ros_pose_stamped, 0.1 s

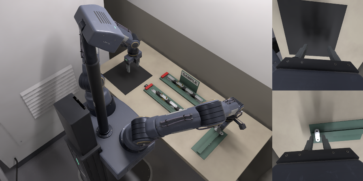R 463 -412 47, 0 0 -100, -100 0 0, 30. L 398 242 77, 0 0 -100, 100 0 0, 70. Base. Camera -344 -578 1225, 43 45 -78, 74 -67 1
right_pose: {position: {x: 0.4632, y: -0.4118, z: 0.0473}, orientation: {x: -0.707, y: 0.707, z: 0.000, w: 0.001}}
right_gripper: {position: 0.0297}
left_pose: {position: {x: 0.3980, y: 0.2425, z: 0.0772}, orientation: {x: 0.705, y: 0.709, z: 0.003, w: 0.000}}
left_gripper: {position: 0.0702}
base: {forward: 0.0000, left: 0.0000, turn_left: 0.000}

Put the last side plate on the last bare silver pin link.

right_pose: {position: {x: 0.4634, y: -0.4115, z: 0.0454}, orientation: {x: -0.711, y: 0.703, z: -0.001, w: 0.001}}
left_pose: {position: {x: 0.3979, y: 0.2427, z: 0.0771}, orientation: {x: 0.706, y: 0.709, z: 0.002, w: 0.000}}
base: {forward: -0.0001, left: 0.0000, turn_left: 0.000}
